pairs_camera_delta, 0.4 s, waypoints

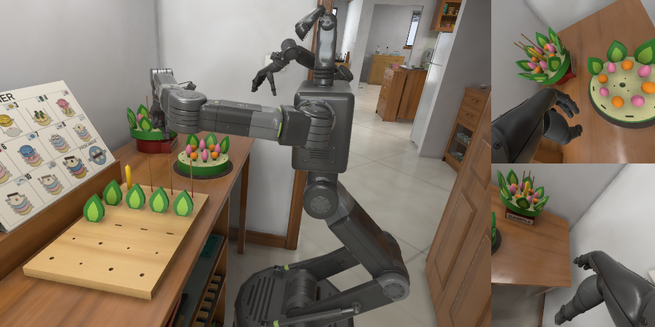R 86 -340 1444, -6 91 40, -81 -28 51, 96, tips 15 -12 123, 21 106 124, 4 106 125, -13 107 122, -28 104 102. L -294 -108 1149, 2 98 18, 34 16 -93, 20, tips 15 -29 125, 24 -64 125, 6 -65 126, -10 -40 66, -21 -39 59. Base. Camera 536, 5 -91 -40

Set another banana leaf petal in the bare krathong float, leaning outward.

R: position x=+0 y=+0 z=+0 rotation rx=+0.1 ry=+0.0 rz=+0.1 | L: position x=-50 y=+61 z=-135 rotation rx=-2.0 ry=+12.8 rz=+5.1 grip=+1 thumb thumb_x=+0 thumb_y=+0 thumb_z=+0 index index_x=+0 index_y=+0 index_z=+0 middle middle_x=+0 middle_y=+0 middle_z=+0 ring ring_x=+0 ring_y=+0 ring_z=-1 little little_x=+0 little_y=+0 little_z=+0 | base forward=+0 left=+0 turn_left=+0.0
